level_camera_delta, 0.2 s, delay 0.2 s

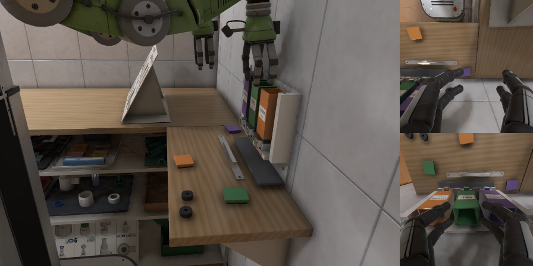R 158 151 722, 12 99 1, -13 0 99, 57, tips 18 -37 146, 18 36 146, -18 36 146, -18 -36 146. L 21 157 944, 11 99 1, -11 0 99, 72, tips 18 75 146, 18 -13 147, -18 -13 147, -18 70 147. Base. Camera 404, 1 40 92, 100 -2 0

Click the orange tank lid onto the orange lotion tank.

R417548492500495501501i500500500m500500500r500500500 L499499500500500500499t500500500i500500500m500500500r500499500 B500500500
